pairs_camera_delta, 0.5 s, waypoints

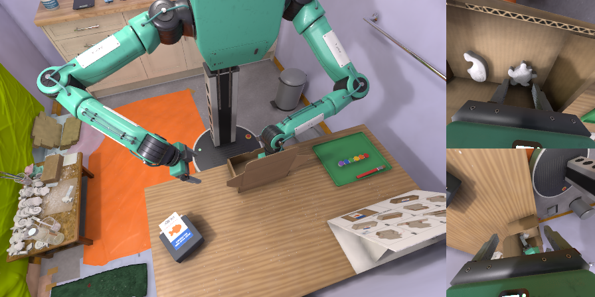R -102 71 807, 50 34 80, -17 -87 47, 100. L 215 110 951, 12 74 66, 95 -29 15, 52. Base. Camera 896, -3 -54 -84

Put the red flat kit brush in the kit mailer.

R: position x=+0 y=+0 z=+0 | L: position x=+9 y=-102 z=-33 rotation rx=-0.1 ry=+0.2 rz=-0.6 | base forward=+0 left=+0 turn_left=+0.0
